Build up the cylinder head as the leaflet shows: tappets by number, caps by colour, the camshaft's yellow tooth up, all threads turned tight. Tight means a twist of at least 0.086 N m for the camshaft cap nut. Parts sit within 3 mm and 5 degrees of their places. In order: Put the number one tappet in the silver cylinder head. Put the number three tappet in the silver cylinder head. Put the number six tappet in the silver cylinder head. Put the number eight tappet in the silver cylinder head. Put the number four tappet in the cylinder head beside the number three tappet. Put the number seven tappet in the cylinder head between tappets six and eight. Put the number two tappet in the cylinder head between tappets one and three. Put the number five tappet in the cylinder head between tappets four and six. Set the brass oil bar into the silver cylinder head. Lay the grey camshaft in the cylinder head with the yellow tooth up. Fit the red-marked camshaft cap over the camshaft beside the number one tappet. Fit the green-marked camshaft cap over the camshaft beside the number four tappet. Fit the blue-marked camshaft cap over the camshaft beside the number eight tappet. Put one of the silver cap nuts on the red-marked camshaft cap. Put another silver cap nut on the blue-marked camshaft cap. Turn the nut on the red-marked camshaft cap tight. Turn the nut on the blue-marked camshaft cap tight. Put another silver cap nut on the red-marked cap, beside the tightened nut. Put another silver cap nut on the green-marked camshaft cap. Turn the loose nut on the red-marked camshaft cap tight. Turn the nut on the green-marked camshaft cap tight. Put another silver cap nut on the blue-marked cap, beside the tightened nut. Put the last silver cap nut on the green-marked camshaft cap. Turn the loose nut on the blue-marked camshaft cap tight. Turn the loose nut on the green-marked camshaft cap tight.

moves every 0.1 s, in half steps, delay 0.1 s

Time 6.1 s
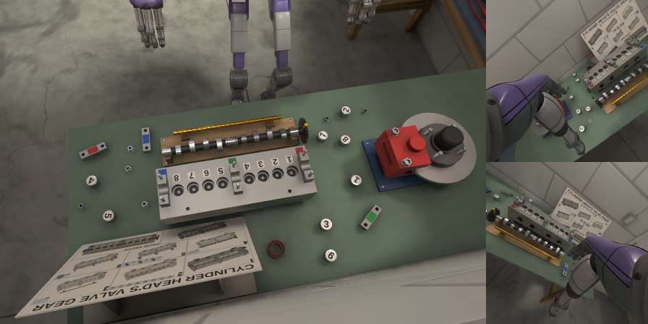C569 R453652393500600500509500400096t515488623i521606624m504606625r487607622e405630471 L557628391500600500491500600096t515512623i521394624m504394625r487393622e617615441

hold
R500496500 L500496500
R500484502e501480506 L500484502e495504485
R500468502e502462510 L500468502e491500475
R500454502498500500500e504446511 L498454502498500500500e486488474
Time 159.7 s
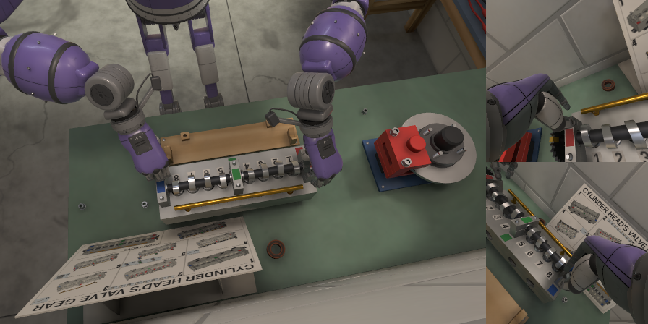C569 R456679312500600500548500412008t515531624i515564625m506543574r490540566e372619356 L544679308500600500452500588010t516471625i516437625m506456574r490460566e558623401

R471502457e493496504 L527502539
R505502466i500494499e519494492 L490500533t497496499
R536500484i500498500 L462500516t500499500
R551502508 L454502493e487494478
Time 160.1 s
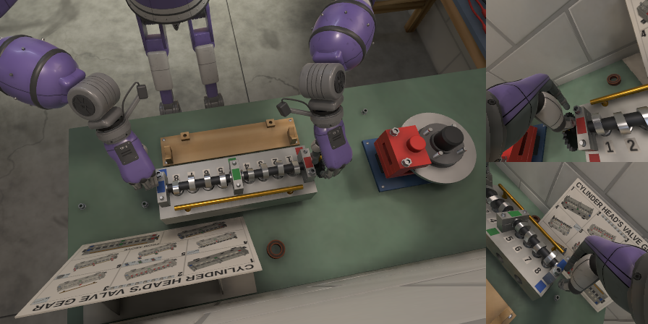C569 R451679305500600501548501412009t515530624i515564625m506543574r490540566e371619357 L548679314500600500452500588009t515470625i515436626m506456574r490460566e562623408

R543500528 L459500470
R522498538t505505499 L473500459i501505499
R488500531 L507500466i501506499
R464500516t500501500 L536500484i500502500
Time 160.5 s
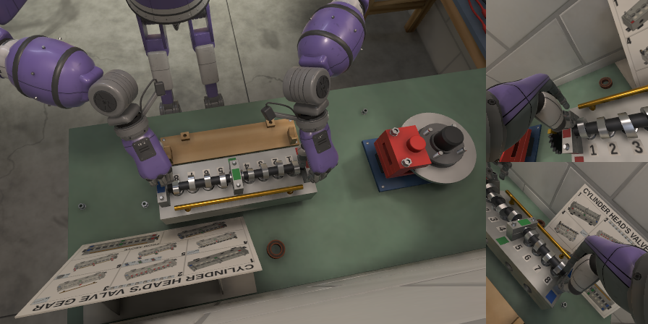C569 R459679310500600501548501412009t515529624i515563625m506543574r490540566e376619355 L541679310500600500452500588010t515470625i515435626m506456574r490460566e559623402

R454500493 L547500511
R457500472 L543500530
R473502457e496496503 L525502540t494496499
R507502466i500495499e521494492 L490500533
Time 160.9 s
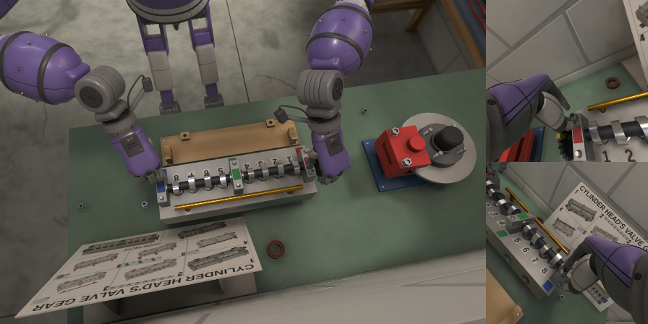C569 R452679309500600500548500412011t515530624i515568626m506543574r490540566e370620357 L549679311500600500452500588012t518474626i515437626m506456574r490460566e560623405

R536498486i500499500 L464500514
R549502510 L454504493t500500499
R541498528 L461498469
R526500537t505504500 L467500460t500501500
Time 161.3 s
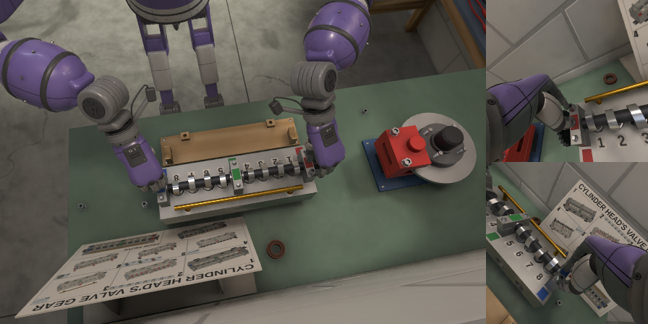C569 R456679306499600501548501412013t510526625i515564626m506543574r490540566e375619355 L545679314500600500452500587010t515469624i514432627m506456575r490460566e561623406

R510500527t503504500 L484500473i501505498e480494473
Rt501501500 Li500501499
hold
R500502500500500500500
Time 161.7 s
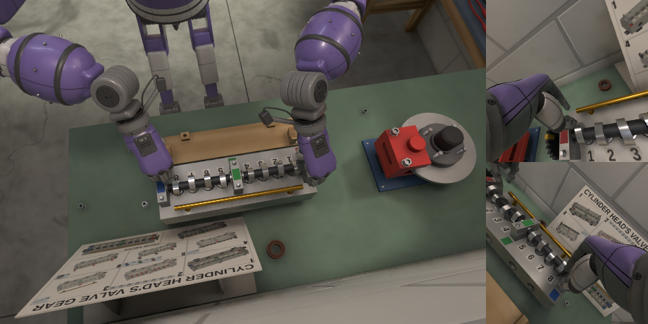C569 R460678311500600500548500412009t515530625i515564626m506543574r490540566e376619355 L540679309500600500452500588009t515470624i515437625m506456574r490460566e557623401

hold
hold
R488500502 L512500498
R469500508 L531500492
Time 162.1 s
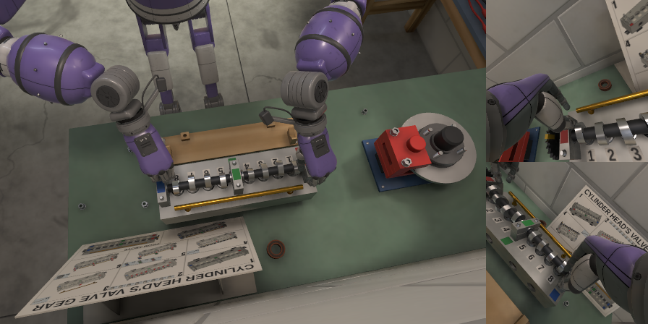C569 R459679311500600500548500412009t515530625i515564626m506543574r490540566e376619355 L540679309500600500452500588009t515471624i515437625m506456574r490460566e558623401

R455500499 L545500501
R453500479 L547500521
R466502462 L536500537t497497500
R489504459i499493498 L508500539t495494499
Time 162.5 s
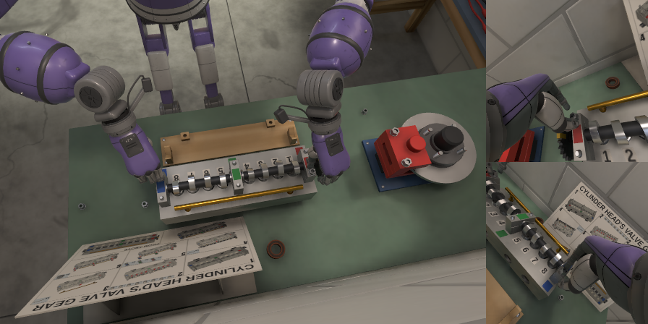C569 R451679309500600500548500412011t515530625i516568626m506543574r490540566e370619357 L549679311500600500452500588012t517474625i515437625m506456575r490460566e560623404

R521500475e530494488 L474500524
R546500496 L456502503t500500499
R547500519i500501501 L455500479t501500500
R534500538i500501500 L462500463i500501500e473494459
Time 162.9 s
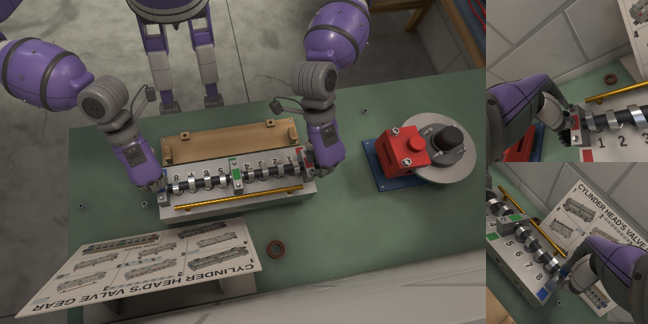C569 R456679306499600500548501412013t511525625i515563625m506543574r490540566e374619355 L545679314500600500452500588011t515470624i515432626m506456575r490460566e562623407

R506500538t505506499 L488502462i501506499
R475500526t501502499 L523500475
R458498503 L544498497
R453500479 L549500520
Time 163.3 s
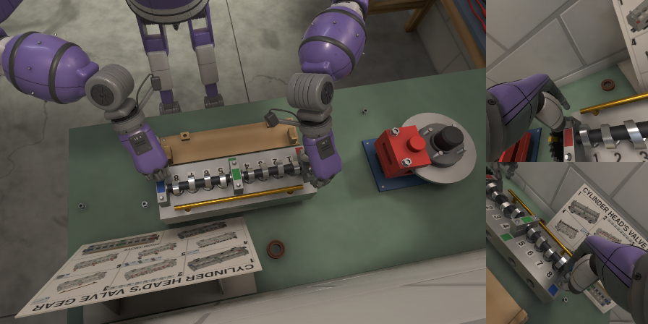C569 R456679312500600500548500412008t516530624i516564625m506543574r490540566e373619356 L544679308500600500452500588009t516470625i515437625m506456574r490460566e558623401

R464502463e485496507 L536500537
R487504458i499493499e509496496 L511500541t493495498
R523498475e530496488 L475500526
R544502497i500499500e538502486 L458504503t499500500
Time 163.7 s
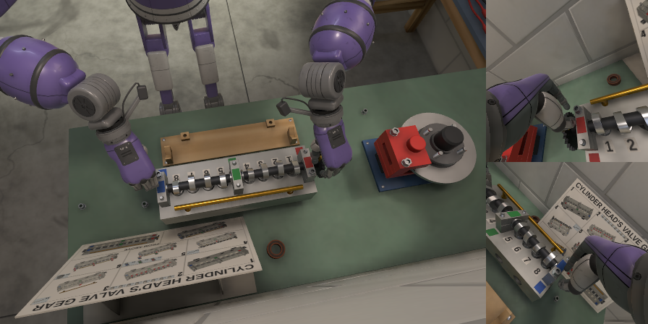C569 R451679305500600500548500412009t515530624i515564625m506543574r490540566e370619357 L548679315500600500452500588009t515470624i515437625m506456574r490460566e562623407

R545498519e532498489 L457498478
R534502538 L464500463i500502500
R508502539t505506500 L486504462i501506499
R475500526 L523500475i500502500
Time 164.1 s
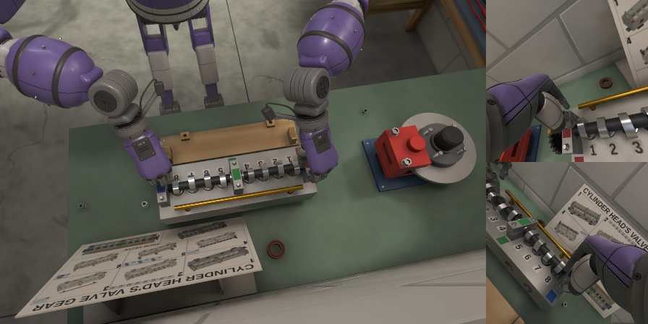C569 R459679310500600500548500412010t515529624i516564625m506543574r490540566e376619355 L541679310500600500452500588010t514470624i515436625m506456574r490460566e559623403

R456500503t500501500 L544500497
R453500479 L547500521
R463502461 L536502537
R487502458i499493499 L510500539t495494499
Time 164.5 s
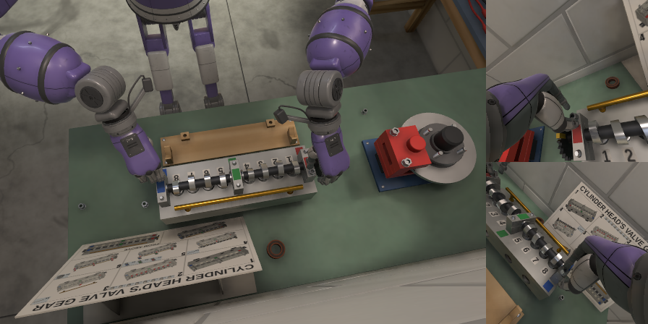C569 R452679309500600500548500412010t515530624i516568626m506543574r490540566e370619357 L549679311500600500452500588012t517473625i515437626m506456574r490460566e559624403

R523500475 L474500524t499498500e509492512
R546500496e538494486 L456500503
R545500521 L455500479
R534498538t503501500 L463498461
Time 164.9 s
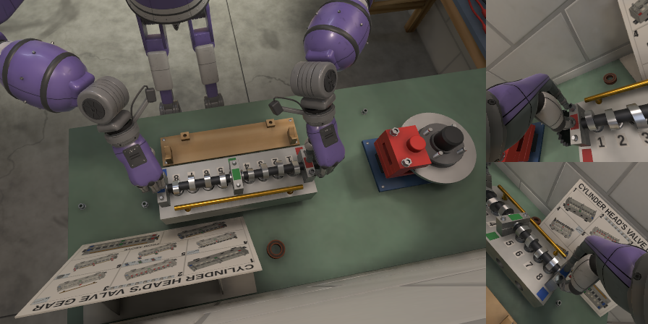C569 R456679305499600500548501412012t510526624i515563625m506543574r490540566e374619355 L544679315500600500451500587011t514470625i514432626m506456574r490460566e562623407

R508502537t507506500 L488502462t501500500
R475500526t502502500 L523500475
R456500505 L544500497
R453500481t499500500 L549500520
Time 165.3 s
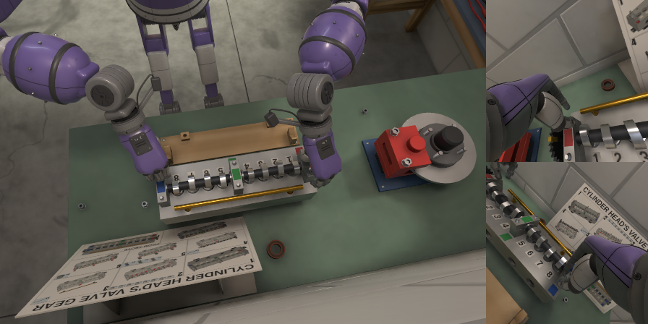C569 R456679312500600500548500412008t516530625i516564626m506543574r490540566e374619356 L544679308500600500452500588009t516470625i515436626m506456574r490460566e558623401

R463502461 L536502535t496499499
R485504458e507496496 L510502539t493494499
R523500475 L475500526t498498499
R546500496 L456500505
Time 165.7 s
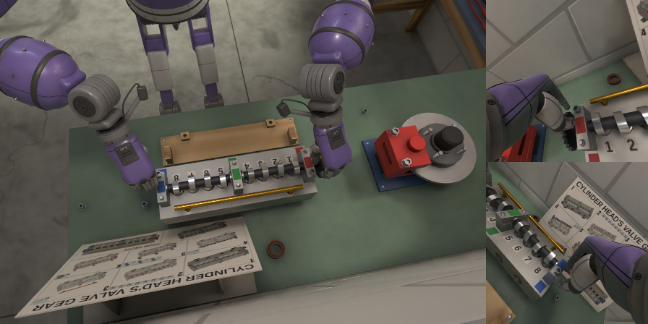C569 R451679305500600500548500412008t515530625i515564626m506543574r490540566e370619357 L548679315500600500452500588009t514470625i515436626m506456574r490460566e562623407

R547498519 L455500479t501500500
R534500538 L461502461e471496457
R508500537t506506499 L488502462
R475502526 L525498474
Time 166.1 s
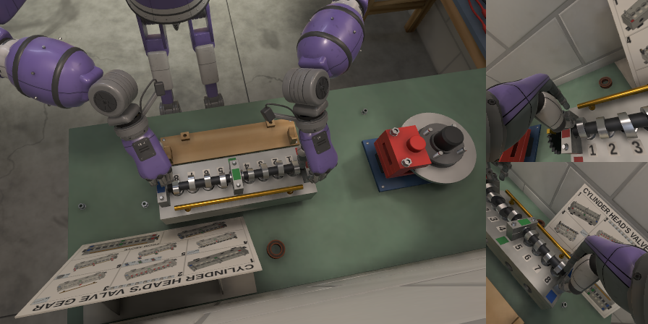C569 R459679310500600500548500412009t514529625i515563626m506543574r490540566e376619355 L541679310500600500452500588009t515470624i515436626m506456574r490460566e559624403

R456502503t501500500 L545500499
R453500481t500499500 L547500521
R464500463i499499499 L534500536
R488502460i499493498e507496496 L510500539t493495499
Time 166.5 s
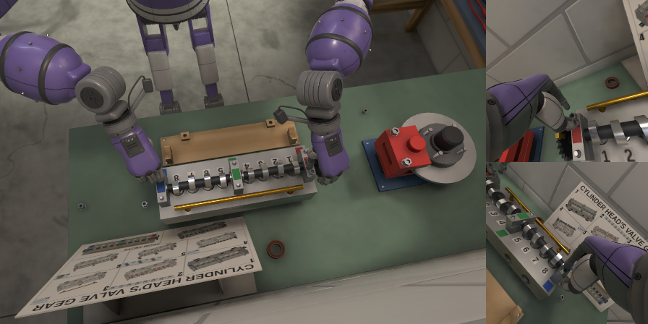C569 R451679309500600500548500412010t515530624i515568626m506543574r490540566e370619357 L549679311500600500452500588012t518474625i515436626m506456574r490460566e559623403

R523500475e530494488 L476500523t498498500
R546500496i500499500 L458502505
R545500519 L455500481t501500500
R534500538 L462500463e473494459
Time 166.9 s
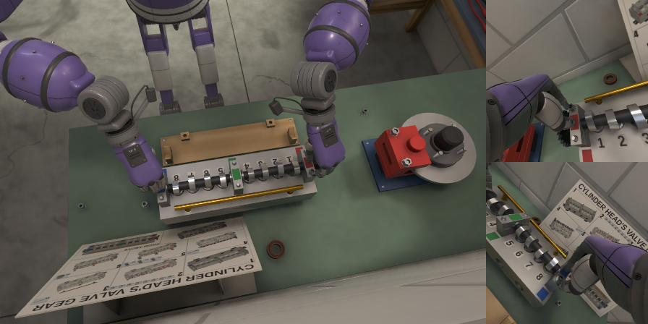C569 R456679306499600500548501412013t511525625i515563625m506543574r490540566e374619355 L544679314500600500452500588011t514470625i514432626m506456574r490460566e562624407

R505500536t505506499 L490500461
R474500524t501502500 L525498474
R456500503 L544500497
R455500481 L547502521
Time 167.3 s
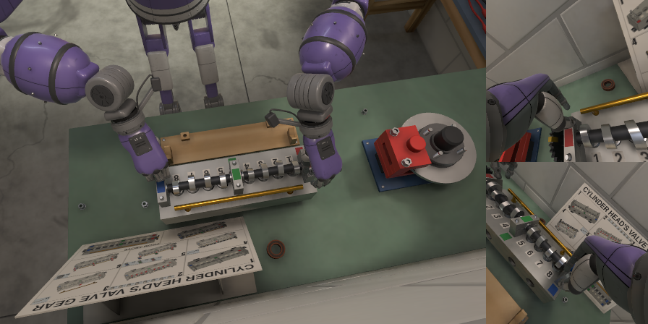C569 R456679312500600500548500412009t516530624i515564625m506543574r490540566e373619356 L544679308500600500452500588010t516471625i515436626m506456574r490460566e558623401

R464502463i499498500e485494507 L534502536
R488502460i499493499 L511502541t493494499
R523498475 L477500525t497497499
R546502496i500499500 L458504505t499499500
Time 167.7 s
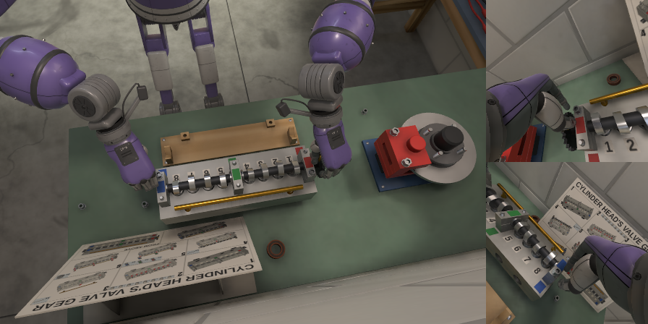C569 R451679305500600500548500412009t515530624i515563626m506543574r490540566e370618357 L548679315500600500452500588009t515470625i515436626m506456574r490460566e562623407

R545500519 L455500479t501500500
R534500536i500501500 L464500463t501501500
R508500537t505506499 L490500463
R475500526 L523500475
